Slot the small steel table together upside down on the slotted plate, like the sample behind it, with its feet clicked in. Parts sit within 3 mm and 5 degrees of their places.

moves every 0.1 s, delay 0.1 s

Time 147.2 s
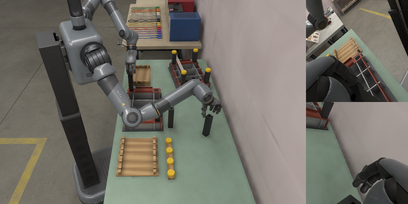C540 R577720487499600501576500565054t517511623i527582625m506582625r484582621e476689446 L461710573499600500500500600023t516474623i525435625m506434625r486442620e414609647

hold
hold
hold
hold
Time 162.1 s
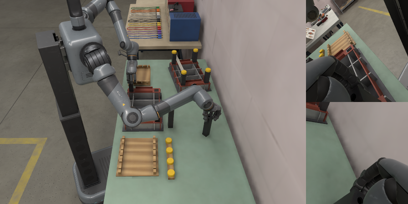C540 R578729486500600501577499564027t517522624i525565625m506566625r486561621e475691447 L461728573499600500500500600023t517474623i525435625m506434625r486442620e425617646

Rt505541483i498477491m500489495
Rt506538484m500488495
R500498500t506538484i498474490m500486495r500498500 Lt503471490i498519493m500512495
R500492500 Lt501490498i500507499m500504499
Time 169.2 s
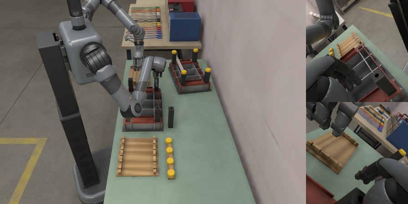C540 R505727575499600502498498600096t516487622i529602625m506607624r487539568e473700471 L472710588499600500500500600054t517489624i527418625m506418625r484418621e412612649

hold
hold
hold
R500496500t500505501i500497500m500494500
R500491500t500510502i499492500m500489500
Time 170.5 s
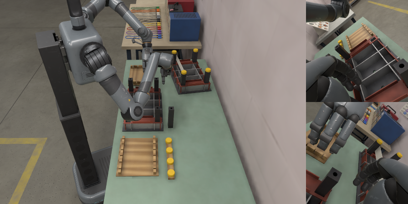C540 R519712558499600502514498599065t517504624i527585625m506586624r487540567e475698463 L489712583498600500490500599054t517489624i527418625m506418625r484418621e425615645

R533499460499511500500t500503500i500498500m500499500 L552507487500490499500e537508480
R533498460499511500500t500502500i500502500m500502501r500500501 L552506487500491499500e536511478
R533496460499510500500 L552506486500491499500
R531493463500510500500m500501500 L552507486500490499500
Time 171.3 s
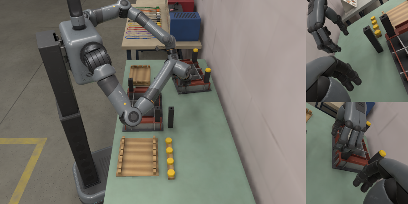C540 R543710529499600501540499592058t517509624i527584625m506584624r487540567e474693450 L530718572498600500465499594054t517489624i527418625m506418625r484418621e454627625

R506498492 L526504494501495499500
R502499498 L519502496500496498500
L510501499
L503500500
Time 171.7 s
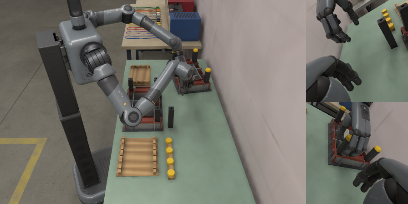C540 R547709525499600502543499590058t517509624i527584625m506584624r487540567e474692449 L543720569499600500457499590054t517489624i527418625m506418625r484418621e460632617

hold
L500500500
hold
B500500499
B496500491
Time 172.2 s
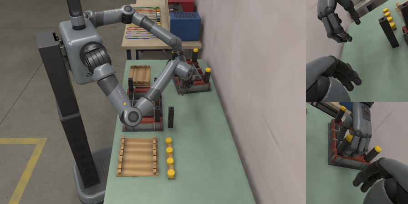C540 R547709525499600502543499590058t517509624i527584625m506584624r487540567e474692449 L543720569499600500457499590054t517489624i527418625m506418625r484418621e460633616

B490500477
R498499498 B484501459
R497498495 L498497496 B478501444
L498498495 B474502435
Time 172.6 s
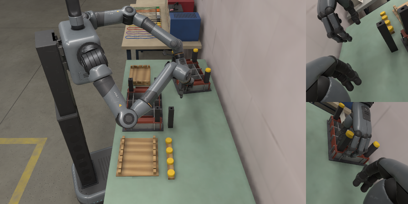C540 R545709519498600501546500589058t517509624i527584625m506584624r487540567e466692443 L543720563499600500461500592054t517489624i527418625m506418625r484418621e462633611

B471502431
R499499500 L499499499 B471502430
B472502434
B475501442
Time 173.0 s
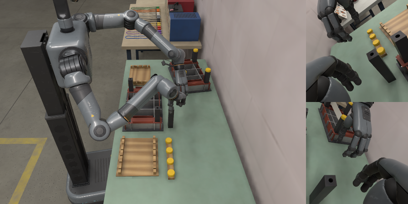C540 R528709481499600502565499576058t517509624i527584625m506584624r487540567e438692427 L536720525499600501482499598054t517489624i527418625m506418625r484418621e468633592

B480501454
L501501502 B486501468
R502501502 B493500484
R503501503 L502502504
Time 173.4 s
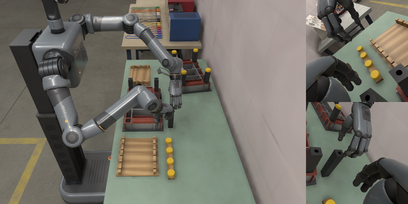C540 R512709460500600502575499566058t517509624i527584625m506584624r487540567e415692420 L526719501500600501497499600054t517489624i527418625m506418625r484418621e469633578

hold
R502501502499500500500
hold
hold
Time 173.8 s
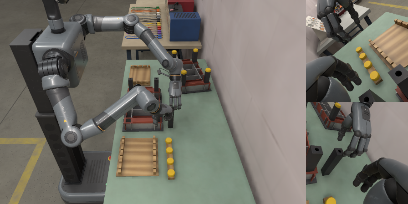C540 R512709460499600502575499566058t517509624i527584625m506584624r487540567e415692420 L527720502499600500497500600054t517489624i527418625m506418625r484418621e469633579

hold
hold
L501500501
hold
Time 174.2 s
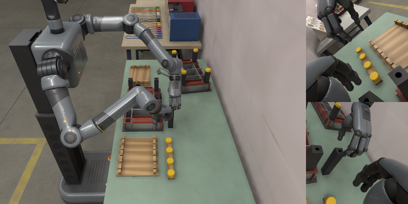C540 R511709460500600501575499566058t517509624i527584625m506584624r487540567e415692420 L526720502499600501497499600054t517489624i527418625m506418625r484418621e469633579

L500500500t500499500i500501500m500501500r500501500
L498507498t500495500i500505500m500505500r500505500
L496518497500501500500
L497523497t500496500i500505500m500505500r500505500
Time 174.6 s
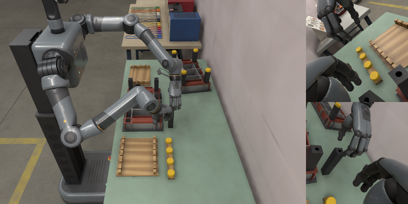C540 R512709460500600501575499566058t517509624i527584625m506584624r487540567e415692419 L526721502499600500497500600051t517487624i527420625m506420625r484419621e469633578

L499520499t500496500i499505500m500505500r500505500
L501514500t500496500i499506500m500505500r500505500
L500509500t500496500i499506500m500505500r500505500
Lt500495500i499506500m500505500r500505500
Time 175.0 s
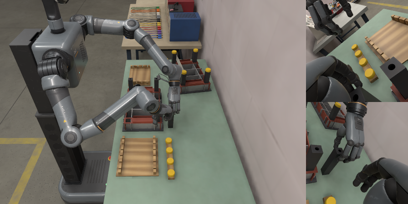C540 R512709460500600501576499566058t517509624i527584625m506584624r487540567e414692419 L525729501499600500498500600040t517483624i526426625m506426625r485425621e469640576

L499501500t500495500i499506500m500505500r500505500
Lt500495500i499506500m500505500r500505500
Lt500494500i499507500m500505500r500505500
Lt500499499i500501499m500505500r500505500
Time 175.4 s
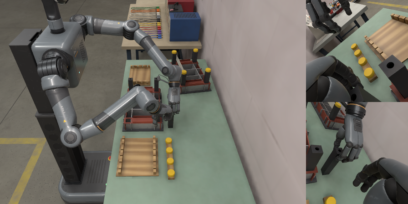C540 R512709460500600501576499566058t517509624i527584625m506584624r487540567e414692419 L525730501499600500498500600028t517477624i525433625m506432625r486432621e469640576

Lt501487497i499508498m500502499r501506500
Lt502472491i499516494m500506497
Lt504459483i498523491m500510495
Lt505460483i498524490m500512495
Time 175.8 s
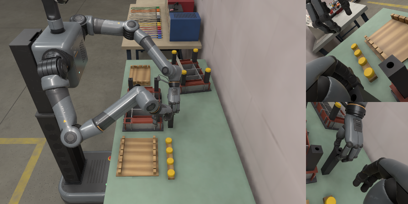C540 R512709460500600501576499566058t517509624i527584625m506584624r487540567e414692419 L525730501499600500498500600025t517476624i525435625m506434625r486438621e469640576

Lt507460483i498525490m500514495r500501500
hold
R502505493 L500494500r500501500
R504512484 L500486500e501489503
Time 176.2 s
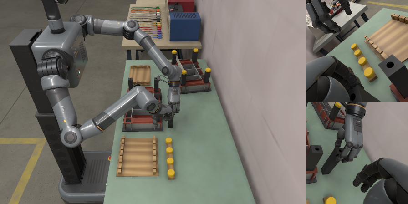C540 R512709460500600501575499566058t517509624i527584625m506584624r487540567e415692419 L525730501499600500498500600023t515474623i525435625m506433625r486440621e469640576

R506520476 L499477501e501480506
R507527470 L497469503
R508532466 L493462507
R509534464 L490457513
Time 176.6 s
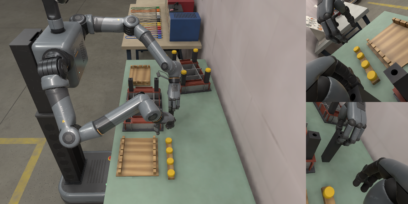C540 R514717450499600501575499566058t517509624i527584625m506584624r487540567e413692418 L525722501499600500498500600023t515474623i525435625m506433625r486441621e469633579

R510535464 L483460521e492464529
R510535464 L475468529t509461483m500515494e487465535
R509534464 L466480533e482470539
R508532466499501499500 L460491533e480476537
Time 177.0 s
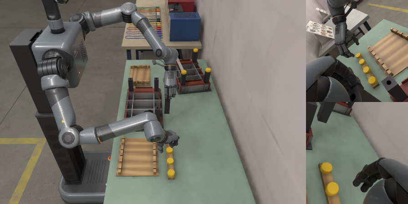C540 R519733435499600502575500566058t517509624i527584625m506584624r487540567e414691417 L518706510500600500498500600023t515474623i525435625m506433625r486441621e465619592

R507528470 L454498528e479478532
R506523475 L450500521501501501500e479477525
R506518480 L447500509e483475513
R504514485 L447499497e488472500
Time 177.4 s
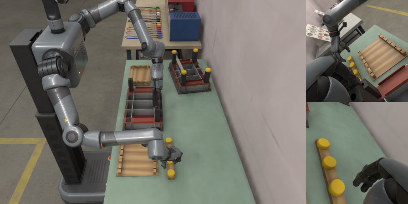C540 R522745422500600501576500565058t517509624i527584625m506584624r487540567e419689418 L499704522500600501498499600023t516474623i525435625m506433625r486441621e456608606

R502509491 L449499484e494466482
L452500474500501501500e499461460
L456500467
L461499463
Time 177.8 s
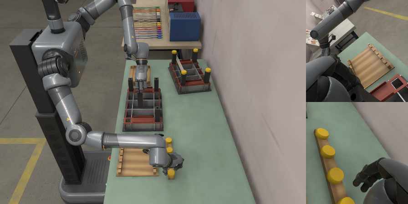C540 R523750418500600501576500565058t517509624i527584625m506584624r487540567e422689418 L478704517499600501499499600023t517474623i525435625m506433625r486441621e453593598

L468502466
L476506472
L485511482
R500499501 L493514491
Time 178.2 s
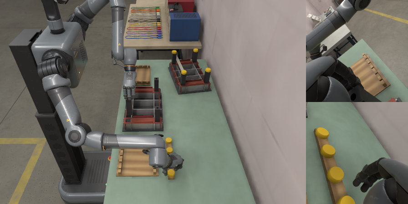C540 R523750417500600501576500565058t517509624i527584625m506584624r487540567e421689418 L464705503499600502499498600023t517474623i525435625m506433625r486441621e450580569

R501499502 L498511498
hold
hold
R499500499 L499499500
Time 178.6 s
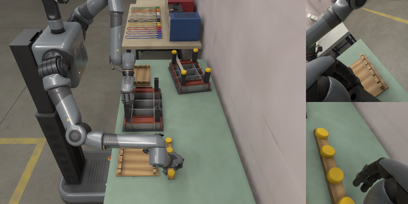C540 R524749418500600501576500565058t517509624i527584625m506584624r487540567e421689418 L462710501499600501499499600023t517474623i525435625m506433625r486441621e451581561

hold
L499503499499500499500
L499508498499498499500
L499508499499498499500
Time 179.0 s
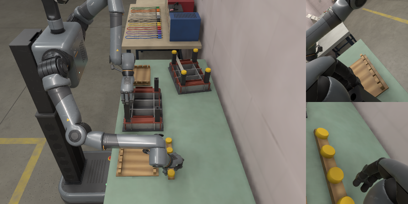C540 R523750418500600501576500565058t517509624i527584625m506584624r487540567e421689418 L462711500499600501499499600023t517474623i525435625m506433625r486441621e451582560

L499505499
L499503500
L500503501
L500504501
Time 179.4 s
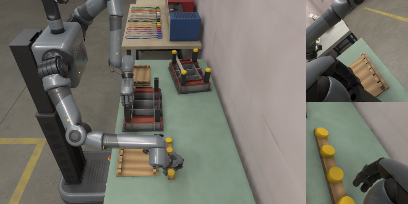C540 R524750418500600501576500565058t517509624i527584625m506584624r487540567e421689418 L462714500500600500497500600023t517474623i525435625m506433625r486441621e451583555

L499505501
L499504501
L499502500
L499502500
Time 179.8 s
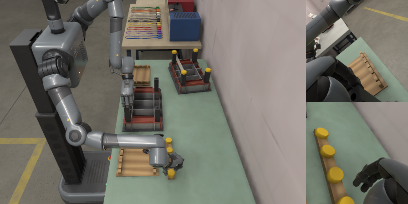C540 R524750418500600501576500565058t517509624i527584625m506584624r487540567e421689418 L462716500500600500497500600023t517474623i525435625m506433625r486441621e452584554

L500503500
hold
L500500500
hold
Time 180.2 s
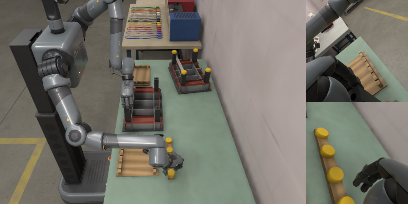C540 R523750418500600501576500565058t517509624i527584625m506584624r487540567e421689418 L462717500500600500497500600023t517474623i525435625m506433625r486441621e452585553

hold
L499506500
L500513500
L500516500
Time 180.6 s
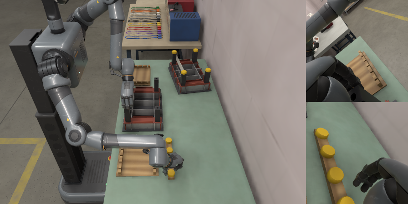C540 R523749418500600501576500565058t517509624i527584625m506584624r487540567e421689418 L461719500500600500497500600023t517474623i525435625m506433625r486441621e452586552

L500517500t508461483m500515493
L500515500
L499512500e507512498
L500509500e507510502
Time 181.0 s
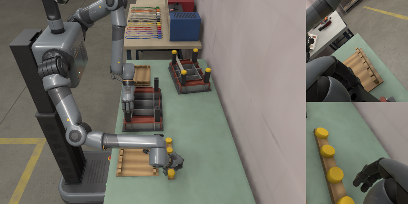C540 R524750418500600501576500565058t517509624i527584625m506584624r487540567e421689418 L462726500500600500497500600023t518474623i525435625m506434624r486441621e455592548

L499507501e506508503
Le503505503
hold
L500501500
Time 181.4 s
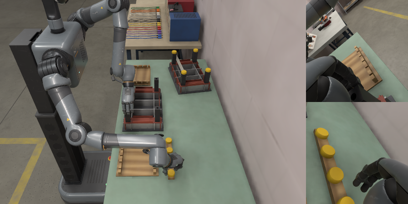C540 R524750418500600501576500565058t517509624i527584625m506584624r487540567e422688418 L461728500500600500497500600023t518474623i525434625m506434624r486441621e457595549

hold
R499501500t500502500i500497500m500497500
R499507499t500505500i500495500m500495500
R499514499i500495500m500495500
R500515500501500500500t500504500i500495500m500495500
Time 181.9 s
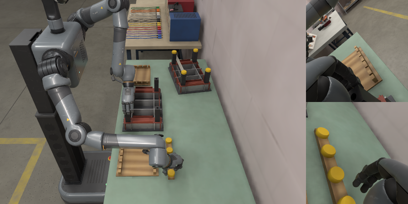C540 R523751417500600501576500565054t517511624i527581625m506582624r487540567e422689418 L462728500500600500497500600023t518474623i525435625m506434624r486441621e457595549

R500513500t500504500i500495500m500495500
R500509499t500504500i500495500m500495500
R500505500t500504500i500495500m500495500
R500502500t500504500i500495500m500495500
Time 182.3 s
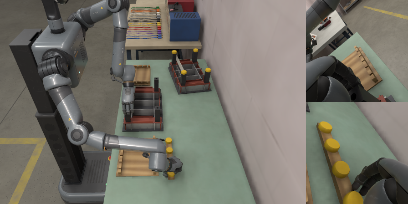C540 R523756418500600502576499565043t517516624i526576625m506576624r487540567e423689420 L462728500500600500497500600023t518474623i525435625m506434624r486441621e457595549

Rt500504500i500495500m500495500
Rt500505500i500495500m500495500
Rt500505500i500495500m500495500
Rt500501500i500499500m500499500
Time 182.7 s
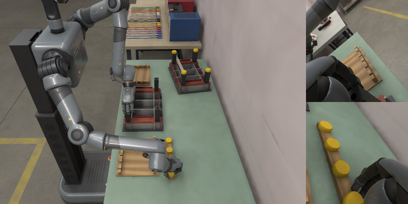C540 R523757418500600502576499565032t517520624i526570625m506569625r487540567e423689420 L462728500500600500497500600023t518474623i525435625m506434624r486441621e457595549

Rt501516496i499493498m500493497r500500498
Rt503531490i499485495m500486494r500500497
Rt504541483i498479493m500481491r500500497
Rt504539484r500500497
Rt505539484i498478493m500479491r500500497
R500500500r500500497 Lt504470489i498520493m500511495
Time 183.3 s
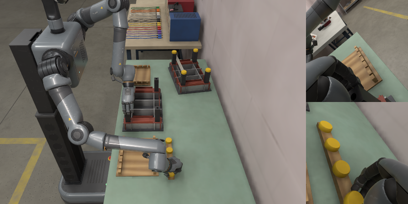C540 R523757418500600502576499565029t516524623i526569624m506569624r487540563e423689420 L462728500500600500497500600023t518474623i525435625m506434624r486441621e457595549

R500493500r500500497 L499501500t501489498i499507499m500504499
R500484500 L499500500t500501500i500499500m500499500r500499500
R500475503i498479493r500501497 Lt500501500i500499500m500499500r500498500
R498471509 Lt500501500i500498500m500498500r500497500
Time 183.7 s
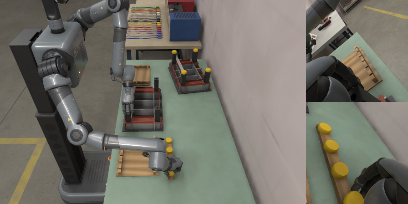C540 R523754418500600501576499565029t516524623i526569624m506569624r487540560e422689419 L461728500500600500497500600026t517476624i525434626m506433625r486441621e457595549

R495470524 Lt501501500i500498500m500498500r500497500
R493472538t506539484r500501499 L500499500t501504500i501494500m500495500r499493500
R491474546 L500496500t500509499i501491499m500490500r499486500
R491476550 L500491501t499507500m500493500r499486500
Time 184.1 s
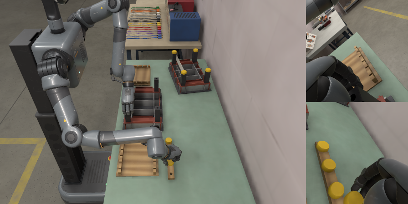C540 R522743424500600501576499565028t516524623i526569624m506569624r487541558e416690418 L461728500500600500497500600030t518478624i525431625m506431625r486438621e457595549

R491477550500500501500 L500482501t499503500r499491500
R491477549 L500474503
R490476549 L504474516t500499500
R490476550e500508513 L507480532500501500500t500499500
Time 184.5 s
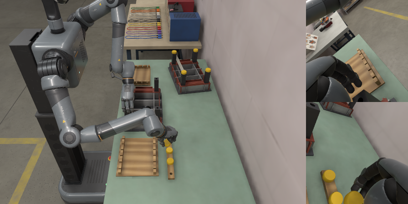C540 R517731448500600501576500565028t516524623i526569624m506569624r487542557e413693420 L462721500500600500497500600045t517485624i526423625m506423625r485423621e455589553

R491476550 L511489545
R492477551500500500500 L513497552
R491477550 L513501553
R490477549 L513501552
